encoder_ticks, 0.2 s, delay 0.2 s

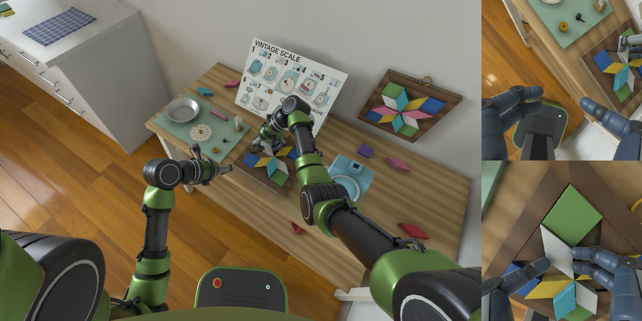R joints -8 33 60 41 -96 88, 637 -69 833, -1 1 -100, 22 -97 -2, 27, tips 0 -23 129, 12 21 131, -12 21 131. L joints -2 -14 134 43 -83 110, 443 124 941, 37 -10 -92, 25 -95 20, 48, tips 0 33 130, 12 -32 131, -12 -32 131. Torso joints 630. Base. Camera 102 5 1621, 51 4 -86, 7 -100 0
1958,2420,2734,2514,959,3053,27,0,-23,129,12,21,131,-12,21,131,2029,1883,3569,2534,1103,3299,48,0,33,130,12,-32,131,-12,-32,131,630,0,0,2048

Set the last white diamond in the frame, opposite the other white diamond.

1958,2420,2734,2514,959,3053,33,0,-25,130,12,25,131,-12,24,131,2029,1883,3569,2534,1104,3298,48,0,33,130,12,-32,131,-12,-32,131,630,0,0,2048
